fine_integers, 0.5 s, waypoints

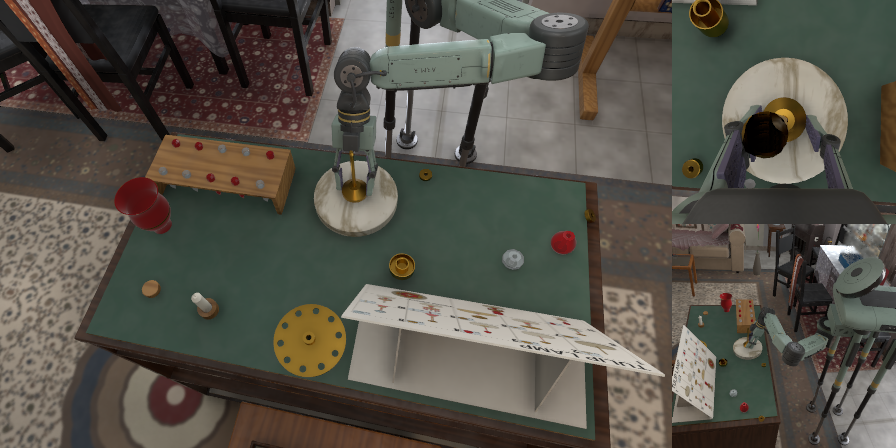R 688 -36 71, 41 11 -90, 22 -98 -2, 55. Base. Camera 1199 203 920, -41 -25 -88, -37 93 -9
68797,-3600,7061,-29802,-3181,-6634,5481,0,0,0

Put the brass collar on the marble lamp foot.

68796,-3603,6973,-29830,-3058,-6651,7100,-1,0,0
